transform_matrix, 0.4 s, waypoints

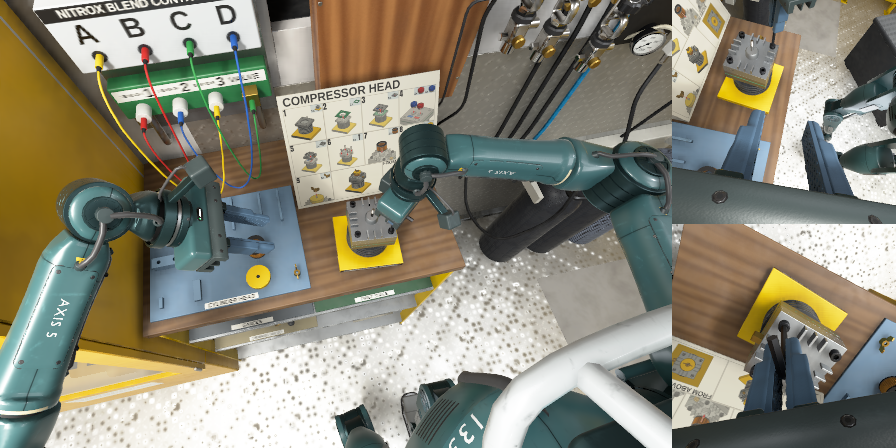R 447 -20 200, 2 1 -100, -60 80 0, 5. L 418 220 328, -1 -71 -71, -100 2 -1, 34. Base. Camera 190 168 807, 41 -11 -91, -26 -97 0
right matrix: -0.803 -0.595 0.018 0.447 -0.595 0.804 0.009 -0.020 -0.020 -0.004 -1.000 0.200; gripper: 0.005
left matrix: -0.019 -1.000 -0.008 0.418 -0.706 0.019 -0.708 0.220 0.708 -0.008 -0.706 0.328; gripper: 0.034
base: 0.000 0.000 0.000

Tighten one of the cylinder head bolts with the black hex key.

right matrix: -0.977 0.211 0.023 0.448 0.211 0.977 -0.007 -0.020 -0.024 -0.001 -1.000 0.200; gripper: 0.000
left matrix: -0.019 -1.000 -0.007 0.418 -0.706 0.019 -0.708 0.220 0.708 -0.008 -0.706 0.328
